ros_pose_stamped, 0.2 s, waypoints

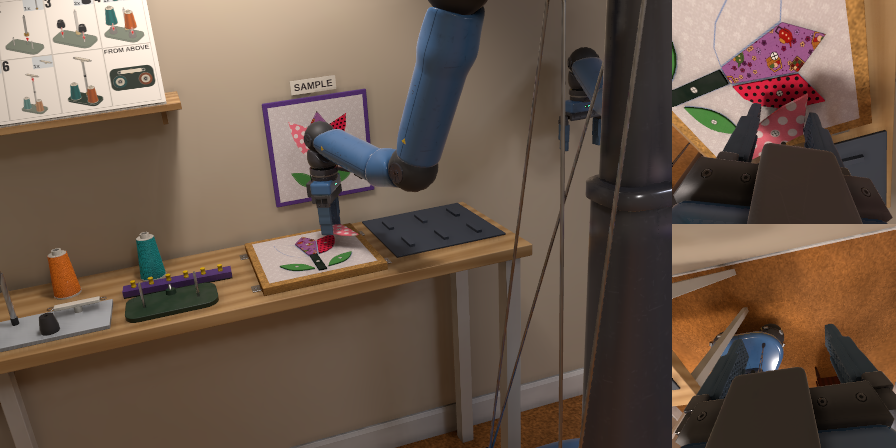R 567 -380 141, 0 0 -100, 0 -100 0, 94. L 509 371 68, 0 -1 -100, 85 -53 1, 54. Base. Camera -919 711 614, 91 -22 -35, -28 -96 -10
right_pose: {position: {x: 0.5672, y: -0.3803, z: 0.1408}, orientation: {x: -1.000, y: 0.000, z: 0.000, w: 0.000}}
right_gripper: {position: 0.0940}
left_pose: {position: {x: 0.5094, y: 0.3714, z: 0.0676}, orientation: {x: 0.876, y: 0.482, z: -0.002, w: 0.004}}
left_gripper: {position: 0.0538}
base: {forward: 0.0000, left: 0.0000, turn_left: 0.000}

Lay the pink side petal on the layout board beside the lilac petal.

right_pose: {position: {x: 0.5670, y: -0.3803, z: 0.1409}, orientation: {x: -1.000, y: 0.000, z: 0.000, w: 0.000}}
left_pose: {position: {x: 0.5182, y: 0.4225, z: 0.0683}, orientation: {x: 0.880, y: 0.475, z: 0.002, w: 0.003}}
left_gripper: {position: 0.0490}
